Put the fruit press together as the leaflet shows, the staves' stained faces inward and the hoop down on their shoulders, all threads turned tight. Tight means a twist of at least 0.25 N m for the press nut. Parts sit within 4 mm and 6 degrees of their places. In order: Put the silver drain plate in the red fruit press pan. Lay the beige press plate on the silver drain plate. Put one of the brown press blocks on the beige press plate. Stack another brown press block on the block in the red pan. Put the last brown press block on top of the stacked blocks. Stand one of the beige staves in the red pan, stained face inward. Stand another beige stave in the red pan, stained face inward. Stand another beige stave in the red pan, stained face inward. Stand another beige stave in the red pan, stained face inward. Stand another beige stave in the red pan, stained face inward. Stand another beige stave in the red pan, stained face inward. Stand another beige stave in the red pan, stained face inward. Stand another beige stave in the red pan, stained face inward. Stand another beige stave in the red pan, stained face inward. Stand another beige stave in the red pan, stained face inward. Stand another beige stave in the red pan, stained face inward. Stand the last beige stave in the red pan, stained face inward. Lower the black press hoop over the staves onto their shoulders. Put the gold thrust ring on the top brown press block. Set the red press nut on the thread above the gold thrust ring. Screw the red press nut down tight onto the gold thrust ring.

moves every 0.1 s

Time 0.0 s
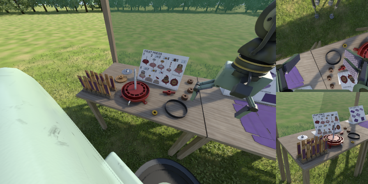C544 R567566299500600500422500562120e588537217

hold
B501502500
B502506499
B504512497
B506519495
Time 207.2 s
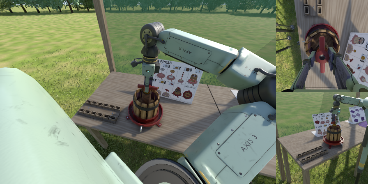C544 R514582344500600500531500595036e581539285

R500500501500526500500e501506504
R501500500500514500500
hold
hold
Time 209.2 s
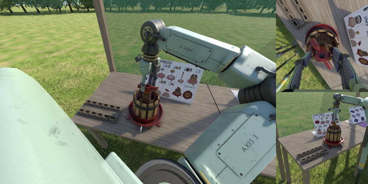C544 R514579344499600500569500572064e580538285

R509476495500501500500
R519481492500502499500
R531488487500503499500
R539494484500505500500
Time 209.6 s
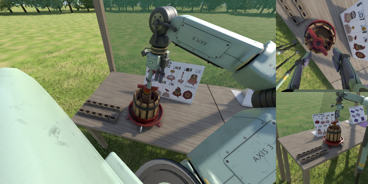C544 R521572341500600501571499570064e582536279

R544498481499506500500
R546499480499507500500
R546499480499508499500
R544500481500509499500
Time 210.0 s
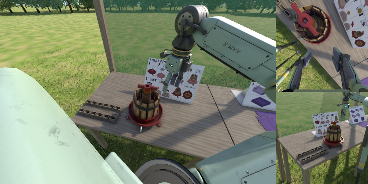C544 R542571332500600500579500561064e590540264

R536500484499508499500
R527500489499506500500
R514500494
R505500498
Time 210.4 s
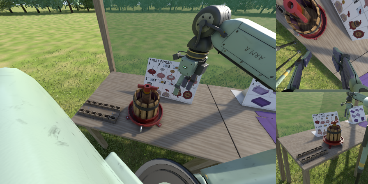C544 R551571328500600500583500556064e593542255

hold
hold
hold
hold
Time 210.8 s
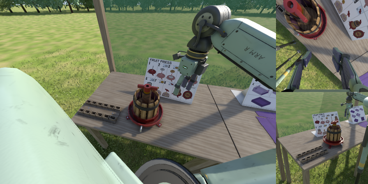C544 R551571328500600499583500556064e593542255

hold
hold
hold
hold
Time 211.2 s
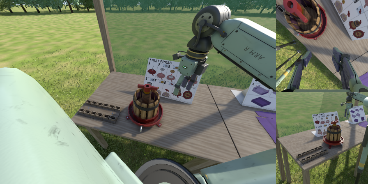C544 R551571328500600499583500556064e593542255

done
